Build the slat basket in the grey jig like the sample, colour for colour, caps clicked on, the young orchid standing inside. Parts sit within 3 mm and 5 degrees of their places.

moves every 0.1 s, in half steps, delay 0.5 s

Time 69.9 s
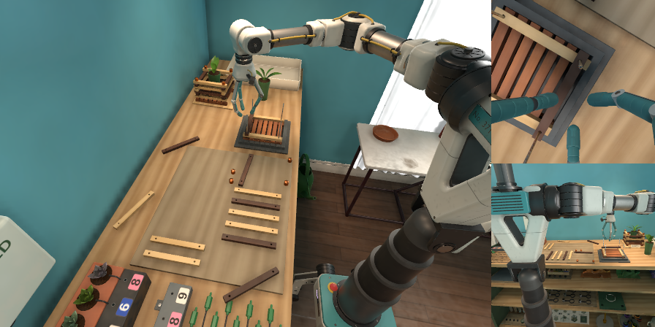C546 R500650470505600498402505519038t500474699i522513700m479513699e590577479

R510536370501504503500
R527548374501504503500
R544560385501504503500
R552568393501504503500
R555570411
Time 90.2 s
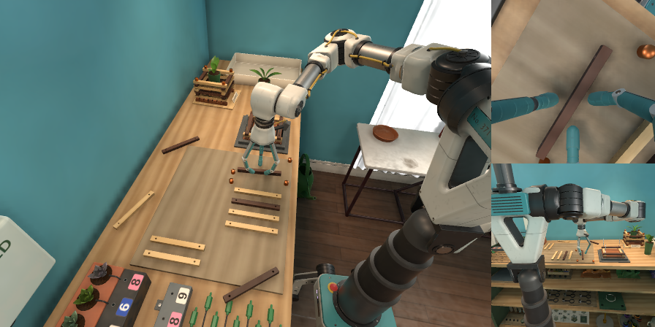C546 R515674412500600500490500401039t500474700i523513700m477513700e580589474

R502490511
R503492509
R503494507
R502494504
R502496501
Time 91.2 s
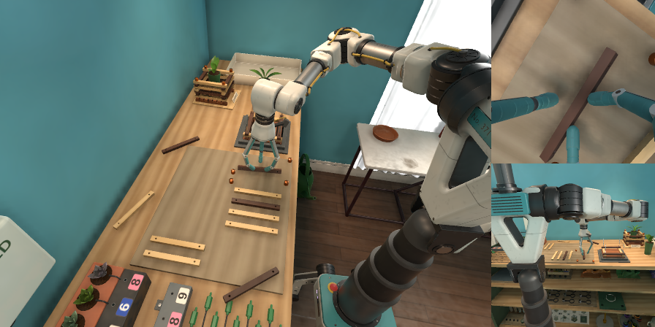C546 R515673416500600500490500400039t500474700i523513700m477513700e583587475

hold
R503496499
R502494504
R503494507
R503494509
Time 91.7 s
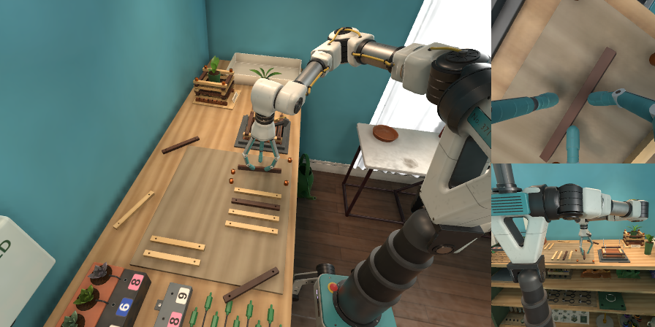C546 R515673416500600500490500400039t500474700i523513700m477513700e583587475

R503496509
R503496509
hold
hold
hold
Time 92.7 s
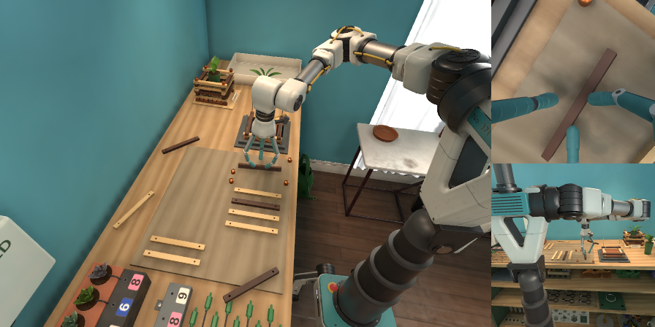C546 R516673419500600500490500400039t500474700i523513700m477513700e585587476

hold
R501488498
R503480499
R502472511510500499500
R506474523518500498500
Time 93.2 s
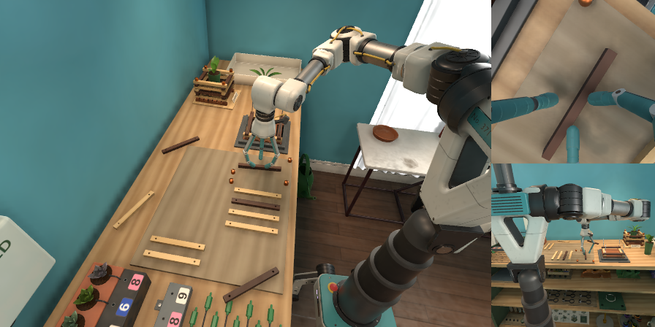C546 R516673419500600500490500400039t500474700i523513700m477513700e585587476

R505478535527500499500
R505484539530500498500
R504490537528500497500
R504494527521500497500
R503496517514500497500
hold
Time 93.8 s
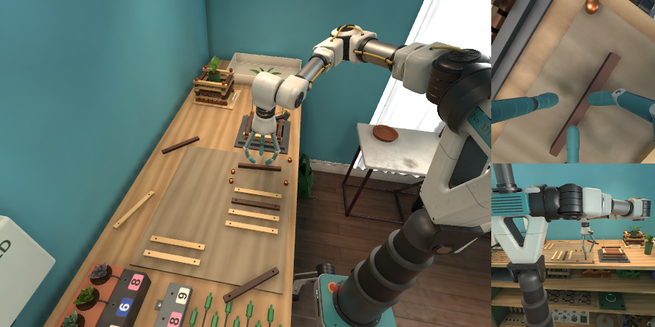C546 R516669422501600506490506401039t500474700i523513700m477513700e585586476

hold
hold
hold
hold
Rt500499500
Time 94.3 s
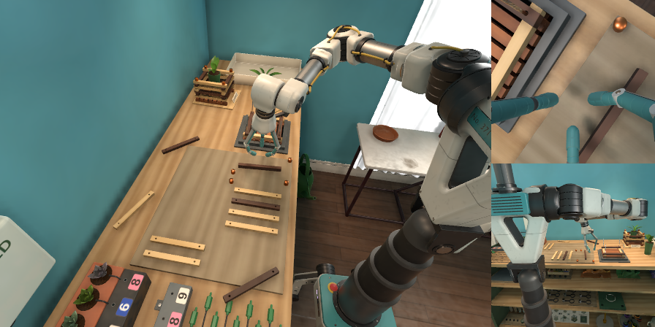C546 R517667429502598522491522403039t500474700i523513700m477513700e582586475

Rt500485502i513508502m487508502
Rt500452501i541524501m459524501
Rt500431494i567539491m433539491
Rt500430485i568539481m432539481
Rt500449482i545526481m456526481
hold
Rm494503496
hold
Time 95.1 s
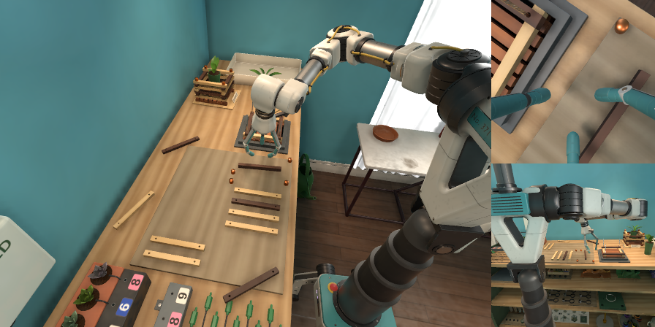C546 R517667430503597522491523403078t500453702i539522702m461522702e582586475

R502500497t500503501i497498501m503498501
R502504497t500510505i492495505m509495506
R502512497t500513507i489494508m511494508
R502516497t500511507i490495508m510495508
R501520496t500507505
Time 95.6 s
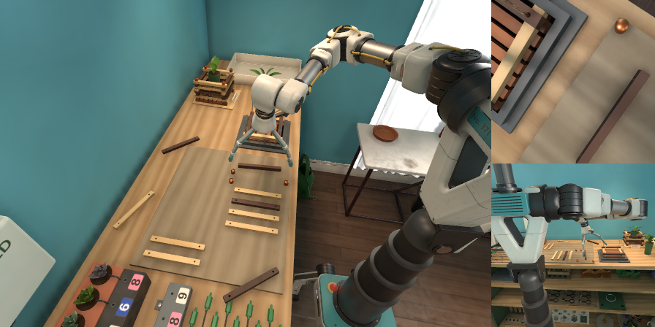C546 R517667430503597522491522403175t500376683i607562683m394562683e582586475

R499518497t500504502i496497502m504498502
R499516497t500508503i492495504m508495504
R501510498t500501500i499499500m500499500
R502506497i501501500
hold
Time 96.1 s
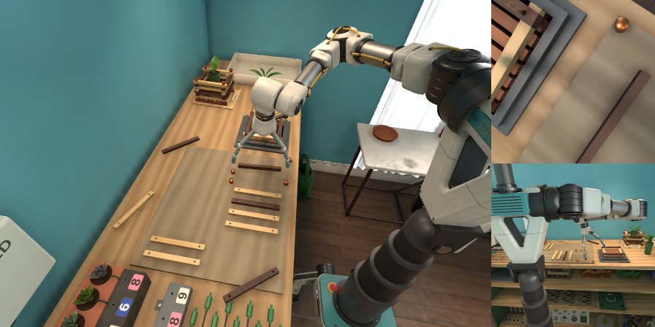C546 R517670429503597522491522403175t500389691i596556691m404555691e582587475

R502500497
Rt500499500
hold
hold
hold
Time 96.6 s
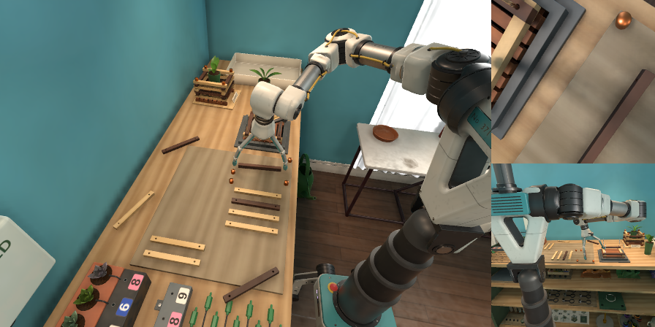C546 R516673429503597522491522403175t500393693i592553693m408553693e581588474

R503500499t500506504i495497504m503498503
R503502499t500512507i491494507m508496507
Rt500513506i490494506m510495507
Rt500510503i490494503m511494504
Rt500503501i494497502m506497502
Rt500504502i491496504m509495503
R502492497i490496504
R502486497502500501500m509497503
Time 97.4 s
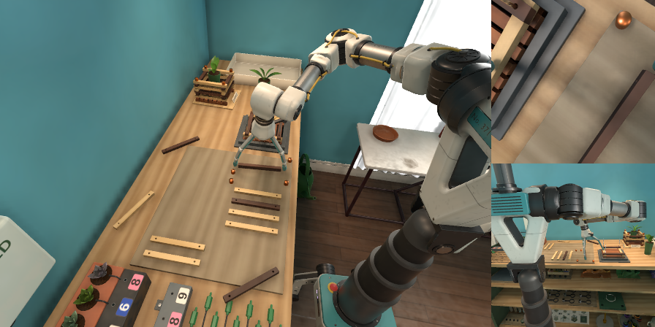C546 R517673429503597522491522403175t500398696i589552696m409552695e581588474

R499478497506500502500m509498503e496488499
R497472498512500501500
R493470496520500499500
R492472494528500497500
R490476493537500496500
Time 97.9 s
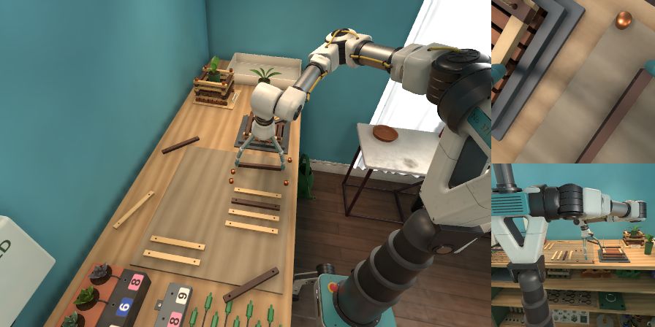C546 R517673429503597522491522403175t500410701i584546699m414546698e581588474

R487478494542500495500e426496455
R486480493545500497500e419484448
R486484493545500497500e416478442
R487488491545500497500e418478435
R488492489547500495500e416476427
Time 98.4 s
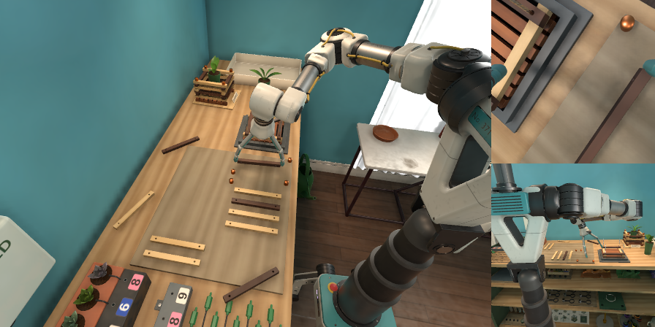C546 R515668430503594534491534406175t500410701i584545699m414546698e576587472

R486496488547500495500e415464419
R486500488545500497500e414456409
R487502491543500497500e421452406
R488504492537500498500e433464409
R492506494530500498500e451480426
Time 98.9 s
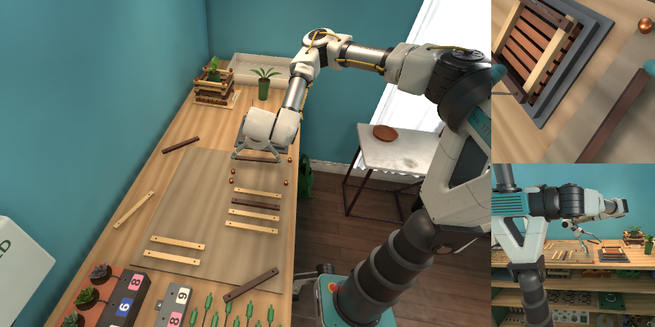C546 R512664431506578562492562422175t500410701i584545699m414546698e559585461

R493508496523500498500e466492443
R499512497e478498461
R499510497e487492477
R501506498e496492492
Re498496496
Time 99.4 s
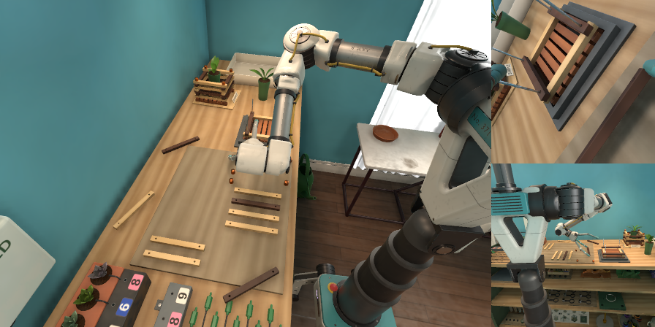C546 R509663431508555583495583445175t500410701i584545699m414546698e541577442

hold
hold
hold
R502500497t500498499i493499502m508499502e498496496
R502502497t500492496i500503499m501502499e496492492
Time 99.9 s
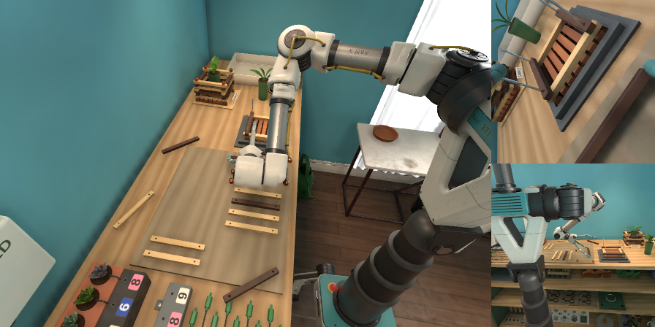C546 R509665431509548587495588452175t500410701i584545699m414546698e536575433

Rt500485493i507508495m495506496e496492492
Rt500485492i509508493m492507494
R501488498i509507494m492506495e500484500
R503476499t500496498i504503497m496503497e500474500
R503462499t500499500e502464504
R504454498e502468504
R501456498
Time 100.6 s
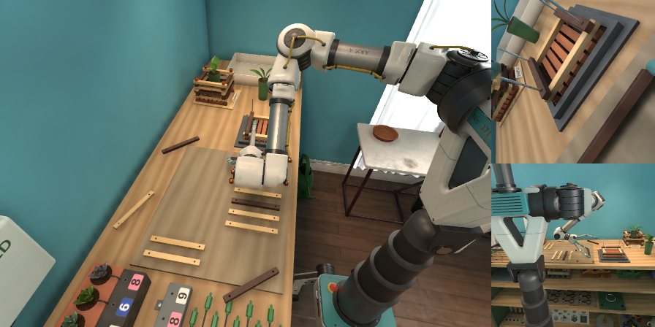C546 R509666431509549587496587452175t500404699i585547698m414548697e535573432

R502464497
R502478497
hold
hold
hold
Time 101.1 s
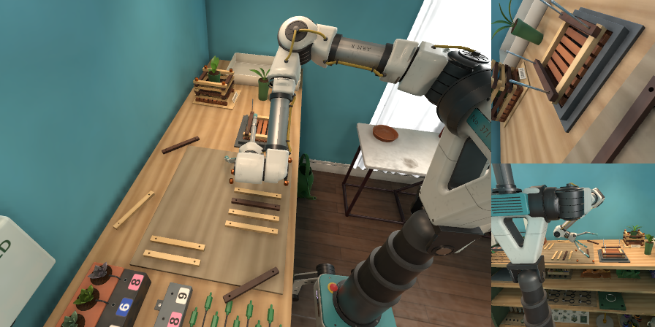C546 R509661431508549587495587452175t500392692i594555692m406554692e535568432

hold
Rt500502501i499499501m502499501
Rt500506504i495497504m505497504
Rt500509506i492495506m508495506
Rt500509505i491495506m508495506
Rt500506503m506496504
Rm503498502
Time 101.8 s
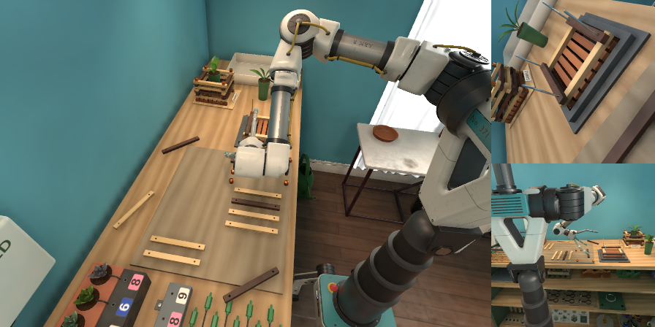C546 R509657431509549587495587452175t500392692i594555692m406554692e536565432

hold
hold
R501496498497500501500t500504500i497498500m503498500
R502494497492500502500t500509500i492495500m508496500
R502492497482500502500t500513500i490494500m511494500
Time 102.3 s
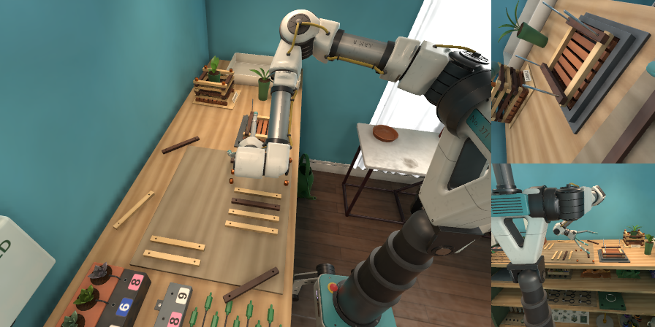C546 R509657431509549587495587452175t500403699i584549699m416548699e536566432

R503492495474500502500t500512500i490494500m510494500
R505492496464500503500t500512500i490494500m510494500
R504492493459500504500t500512500i490494500m510494500
R506492494456500504500t500512500i490494500m510494500
R506496494456500504500t500512500i490494500m510494500
R504498493456500504500t500512500i490494500m511494500
R504504493455500503500t500512500i490494500m511494500
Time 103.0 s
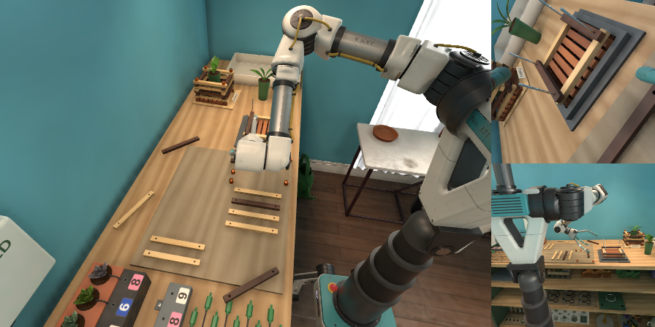C546 R509657430508556583495583444153t500418699i572542700m428541700e538563437

R503506495455500503500t500512500i490494500m511494500e572498572
R505510496455500503500t500512500i490494500m511494500
R505514496455500506500t500512500i490494500m510494500
R505518496456500504500t500512500i490494500m510494500
R505522496455500503500t500512500i490494500m510494500
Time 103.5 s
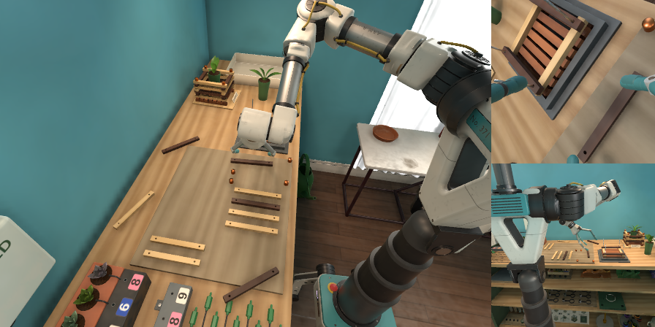C546 R510658428506578562493562422115t500437699i556532699m444532699e550560452

R505524496455500503500t500512500i490494500m510494500
R505524496459500504500t500512500i490494500m510494500
R504522498465500505500t500505500i490494500m510494500
R505518496473500504500t500505500i496498500m504498500
R502512497481500504500i495498500m504498500
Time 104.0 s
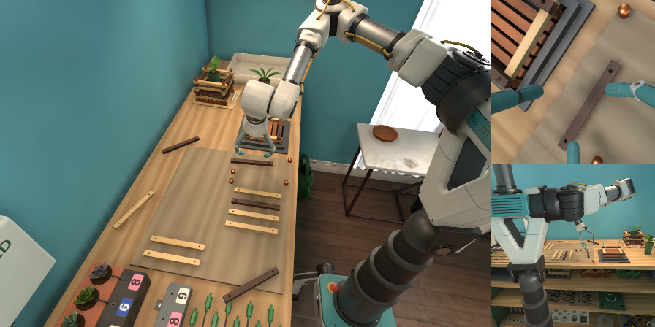C546 R510662425503594533491533406076t500457699i540523699m461522699e565561466

R502506497489500502500t500504499i496498499m504498499
Rt500507499i491495498m509495498
Rt500501500i499499500m501499500
Rt500498501m498501501
Rt500496501
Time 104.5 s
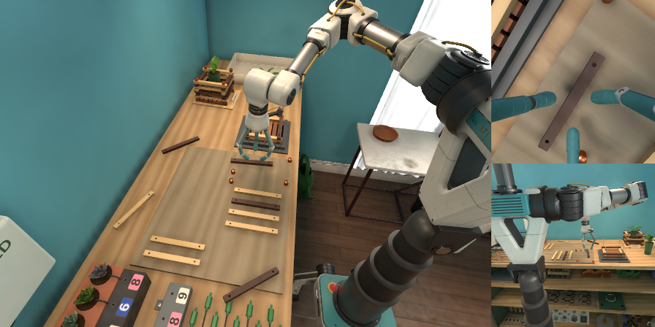C546 R510667423501600507491507401045t500471699i526515700m475514700e578567474

hold
R498504499
R490516501
R486528500
R488534499e481508492
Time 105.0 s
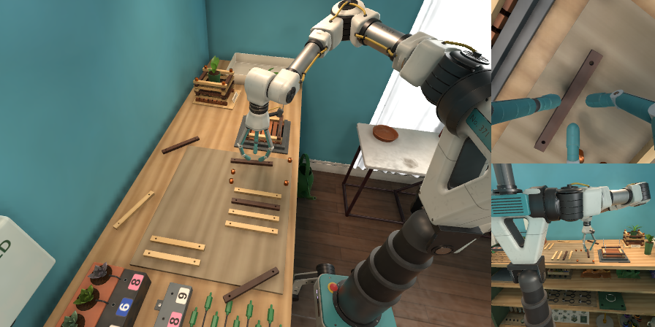C546 R510669423500600500491500400035t500476699i521512699m480512699e580568475

R494530498500500500500
R499522497
R501512498
hold
R501502498
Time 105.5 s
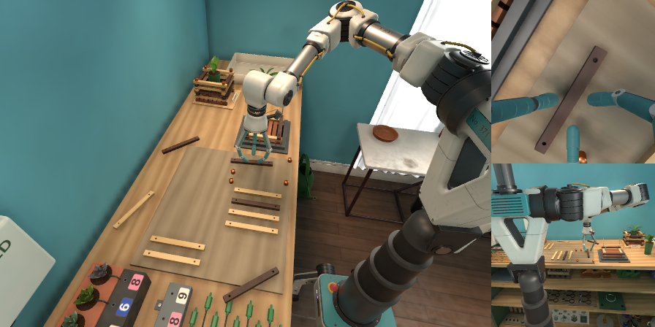C546 R509672423500600500491500400038t500475700i522513699m478512699e579568475

hold
hold
hold
Rt500503500i498499500m502499500
R502500497t500509500i493496500m507496500
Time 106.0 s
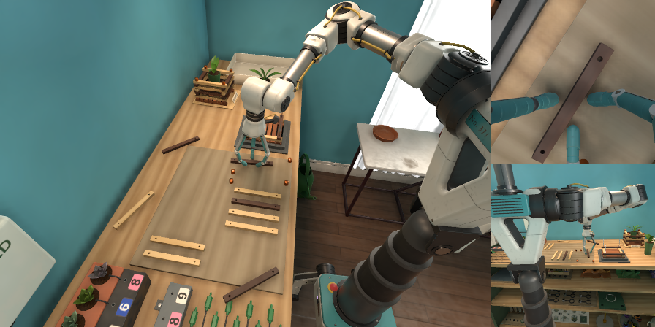C546 R508676423500600500491500400038t500475700i522513699m478512699e577569474

Rt500512500i490494500m510494500
Rt500502499i498499499m502499499
R501490498t500505498i494496498m506496498
R503478499
R502458501
R506440506t500506499
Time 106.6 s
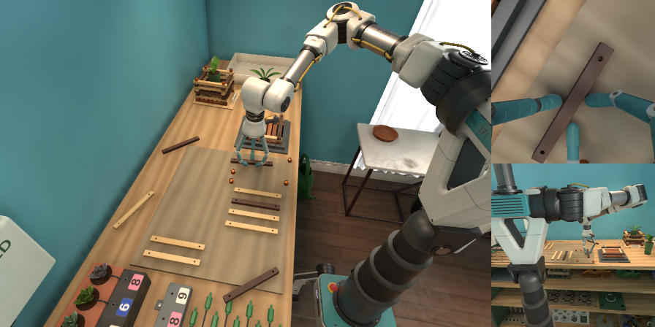C546 R508676423500600500491500400032t500478700i520511699m481511699e577569474

R510420517503502499500i498497499
R518406531503504499500
R524400547506506499500e557474523
R530404559506506499500e567474526
R535412569506506499500
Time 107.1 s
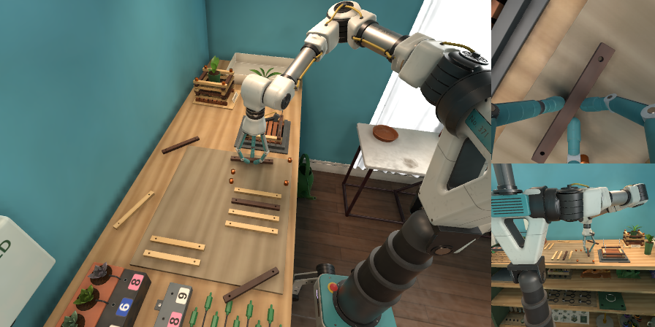C546 R508673424500600500491500400018t500483699i512508698m488508699e578569474

R538422576506506499500
R536436575506506499500
R532448567506506499500
R526464554
R522476543
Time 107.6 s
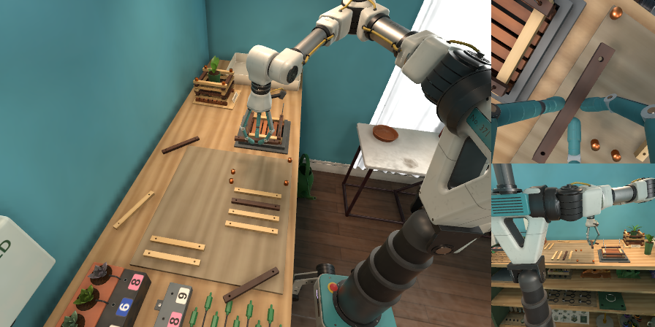C546 R512654432499600503488503401018t500483699i512509698m488509699e587564478

R516488530503502499500
R511496519
hold
hold
hold
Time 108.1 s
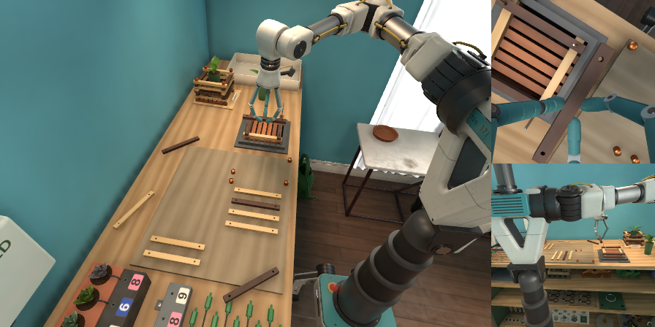C546 R518643446500600505484505401018t500483699i512509698m488509699e601564482

hold
R497506512
R493514524497502501500
R493518524
R497518512
R501514503
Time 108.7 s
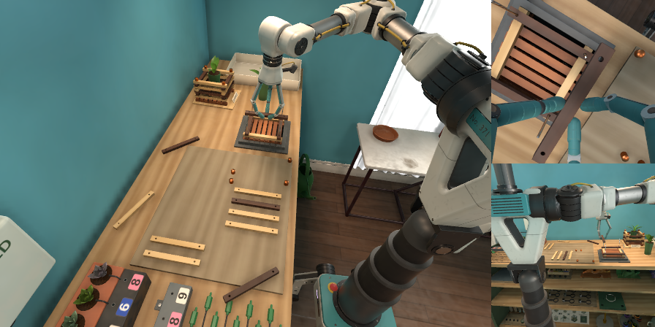C546 R520642451500600506483506402018t500483699i512509698m488509699e604565483

R502512497
R502508497
R502508497
R501506498
R501506498
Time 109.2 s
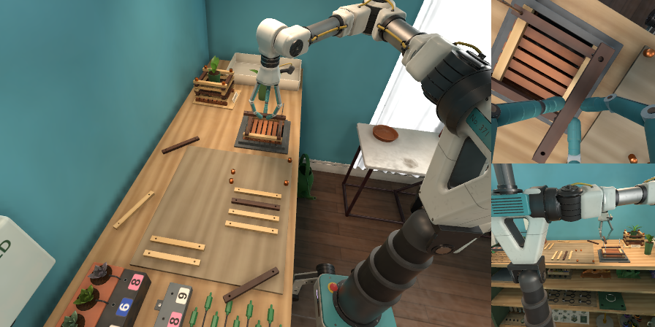C546 R519645455500600505482505402018t500483699i512509698m488509699e605566483

hold
hold
hold
R502498497
hold
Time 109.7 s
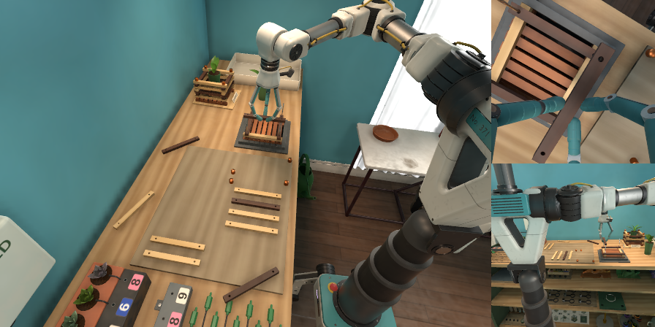C546 R519648455500600505482505402018t500483699i512509698m488509699e605566483

hold
R502506497
R504514498
R504528498
R501538498
R501548498
R502554497e492508497
R502550497e494504498
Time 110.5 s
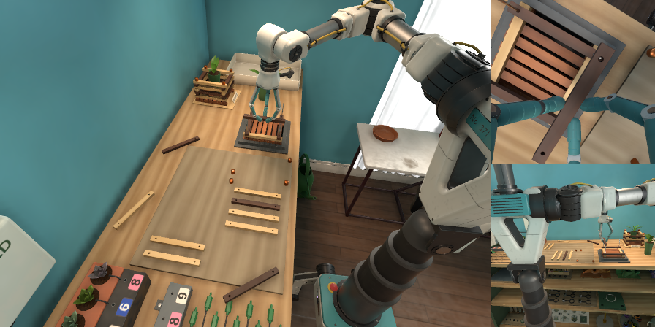C546 R519649455500600505482505402018t500483699i512509698m488509699e605567483

R502542497
R501530498
R501520498
hold
R502502497
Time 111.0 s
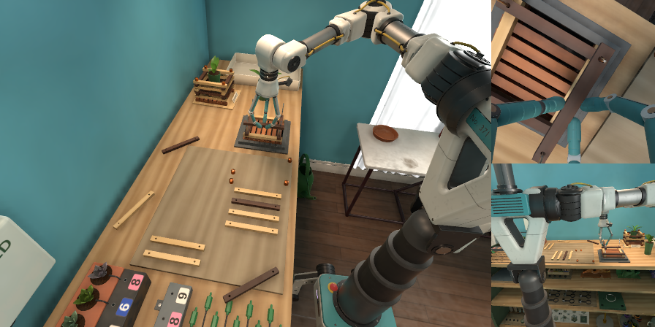C546 R519657455500600505482505402018t500483699i512509698m488509699e604568483

hold
hold
R502498497t500502499i499499499m502498499
R502500497t500499500i500500501m500500501
Ri501500500m499500500
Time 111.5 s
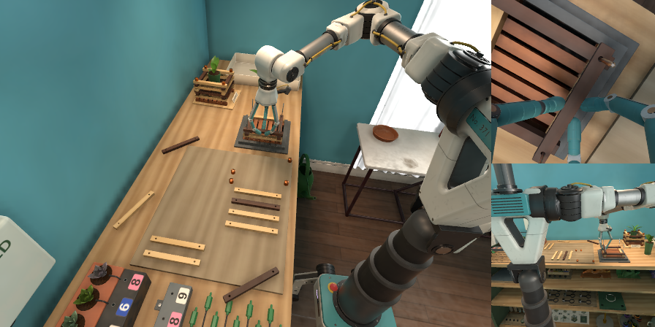C546 R519665455500600505482505402018t500483699i512509698m488509699e602569483

R501496498t500499500i502501500m498501500
R501484498t500498500i502501500m497501500
R501468496t500497500i503501500m497502500
R501450481t500493500i507503500m493503500
R501440460m493503500
R497438426i505502501
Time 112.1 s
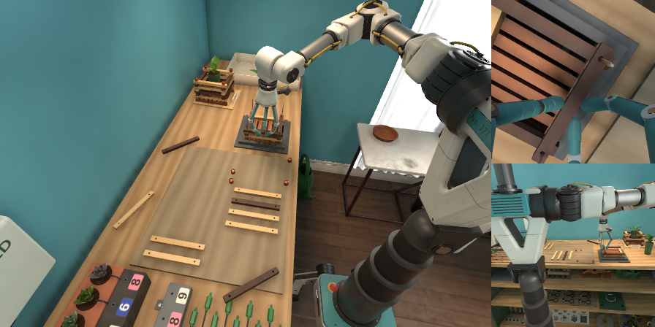C546 R519665454500600505482505402020t500482699i513509699m488509699e602569483

R494444397498500499500i503501501
R491458376e443470484
R493472367e431470478
R493484363497498501500e422470469
R494494361
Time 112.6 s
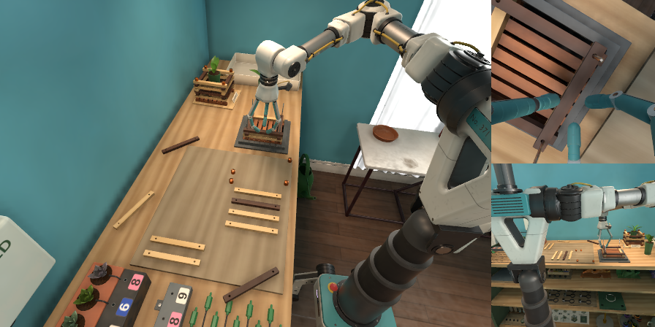C546 R519659452500600505482505402035t500475700i520512699m480512699e603568483

R494502361496500499500
R493508360
R493516363496500499500
R493524363e408496443
R494534369e408502436
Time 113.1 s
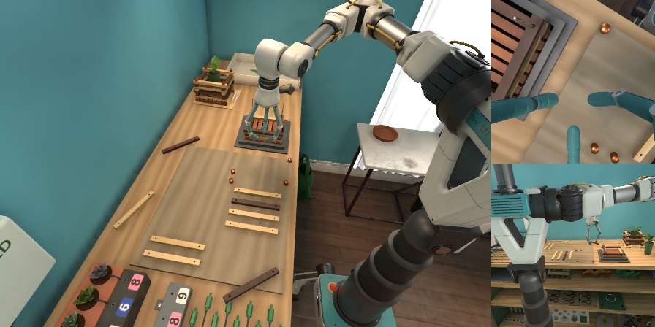C546 R517650428500600504482504402039t500474699i522513699m478513699e589562479

R494540373497500501500e412510434
R495548388e425520440
R496552408494500501500e442526449
R497550436e460528463
R499546458
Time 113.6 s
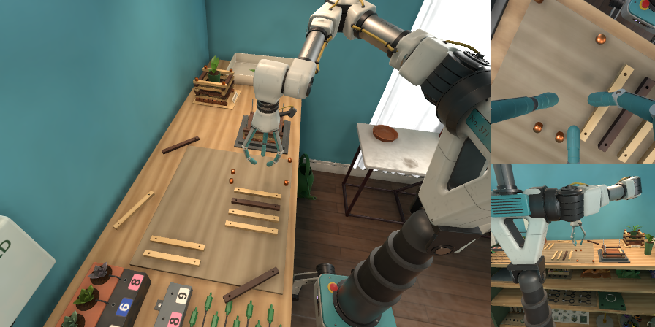C546 R515653399500600502483502402039t500474699i522513699m478513699e569559468

R500534478
R502526489
R502514497
R501504498
hold
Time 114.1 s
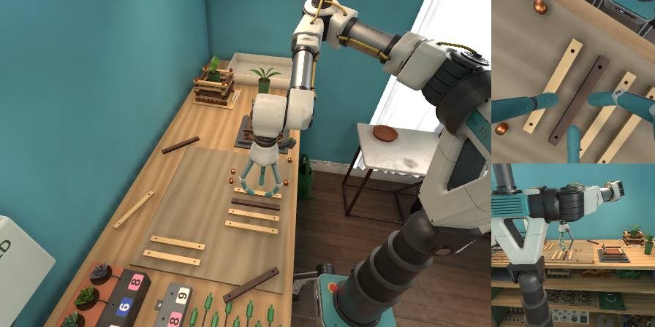C546 R513663377501600501483501401039t500474699i522513699m478513699e552562454

hold
R494510498
R487522498
R485532497
R489532498
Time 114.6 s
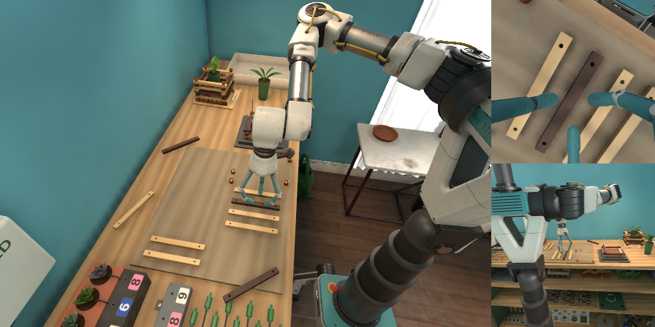C546 R513669375500600500483500401039t500474699i522513699m478513699e550566453

R497526498
R501520498
hold
hold
hold
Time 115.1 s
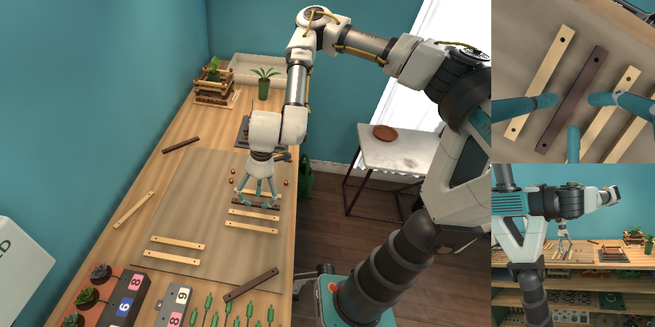C546 R511673375500600500483500401039t500474699i522513699m478513699e549567452

hold
R501500498t500506500i495497500m504497500
R501502498t500511500i491494500m508494500
Rt500512500i490494500m509494501
R502498497t500502499i497498499m502499499
R502488497t500504498i495496498m505497498
R503476499
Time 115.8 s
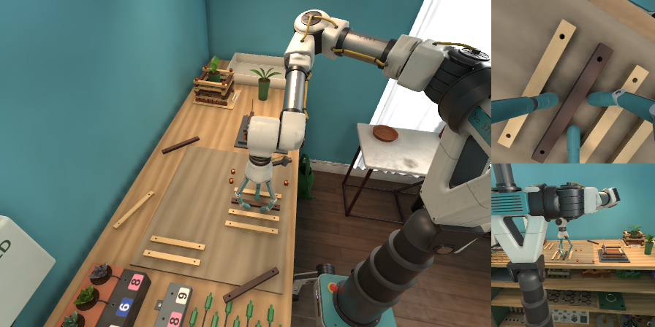C546 R510676375500600500483500401039t500474699i522513699m478513699e548570451

R502456504t500507499m504496499
R504436515
R508418539i498496499e539450536
R511408565503500499500t500505498i498495499m501495499e556448552
R515412589i496496498m503497498e575450565
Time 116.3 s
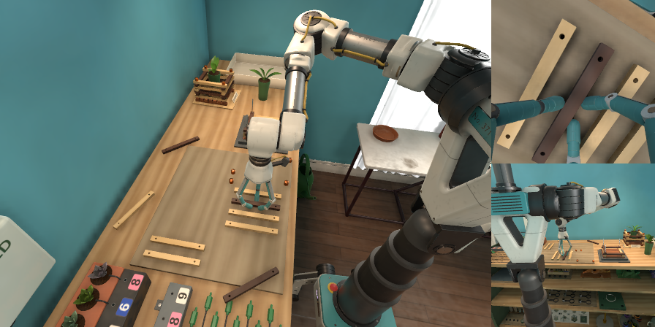C546 R510676375500600500483500401021t500482699i514509699m486509699e548570451

R516420605
R518432613503500499500
R517440618
R518446620504500498500
R519452623
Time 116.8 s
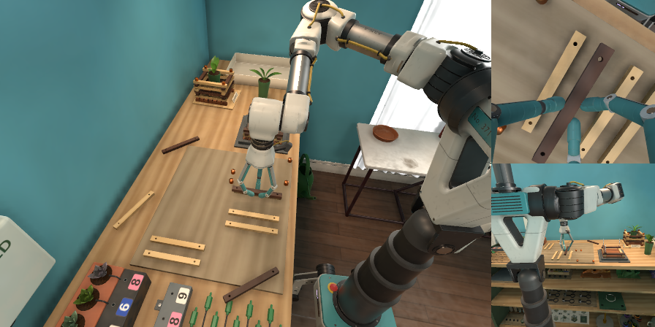C546 R511663380500600500483500401019t500483700i512508699m487509698e554563457

R520458624e599506550
R519462626e598510544
R519466626503500499500m502496500e597510539
R521468627
R521472627506500499500
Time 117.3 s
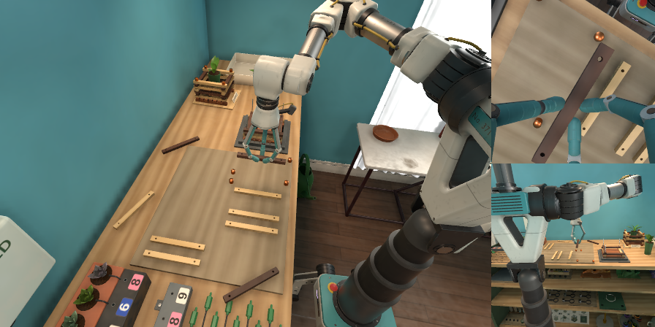C546 R515649404500600501483501401017t500483699i511508698m488509698e574558471

R520474629
R520480629
R518482630
R520488632503500499500
R520492629504500501500
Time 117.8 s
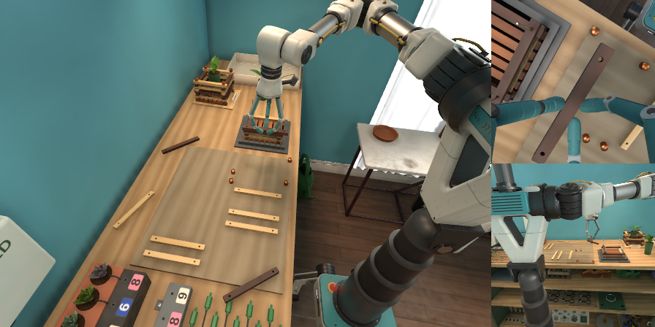C546 R519642432501600502483502401017t500483699i511508698m488508698e594560480

R519500616
R518506599
R514512577503500499500
R510514557
R507516533503500499500
